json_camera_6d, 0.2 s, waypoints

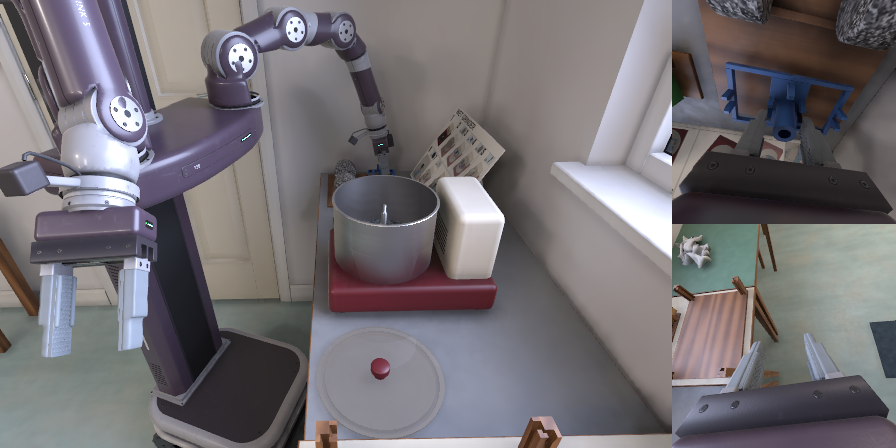R -228 109 357, 9 97 -21, -99 7 -8, 56. L 170 -197 1338, 23 82 52, 0 -54 84, 47. Base. Camera 628, -2 -85 -53
{"right": {"position": [-0.228, 0.109, 0.357], "rotation": [0.060, -0.220, -0.974, -0.994, 0.071, -0.078], "gripper": 0.056}, "left": {"position": [0.170, -0.197, 1.338], "rotation": [-0.972, 0.200, 0.121, -0.005, -0.536, 0.844], "gripper": 0.047}, "base": [0.000, 0.000, 0.000]}

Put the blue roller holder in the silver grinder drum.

{"right": {"position": [-0.228, 0.109, 0.357], "rotation": [0.060, -0.220, -0.974, -0.994, 0.071, -0.077], "gripper": 0.056}, "left": {"position": [0.170, -0.196, 1.339], "rotation": [-0.971, 0.205, 0.125, -0.005, -0.536, 0.844], "gripper": 0.007}, "base": [0.000, 0.000, 0.000]}
